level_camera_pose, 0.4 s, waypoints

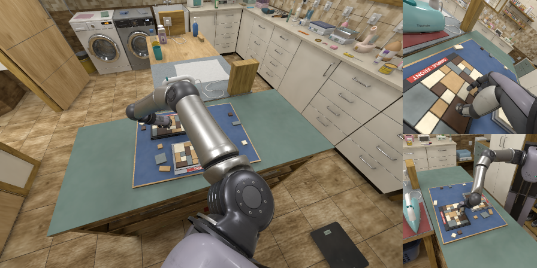R -193 576 503, -8 97 24, 98 3 21, 22, tips 13 15 104, 13 63 105, 5 36 62, -8 34 55. Base. Head -57 52. Camera 633, 0 79 61, 100 0 0
R452644376492597524598503521022t500500500i500500500m500500500r500500500 B500500500 E500500

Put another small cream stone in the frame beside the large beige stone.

R422644386469593521557501582022i500501500
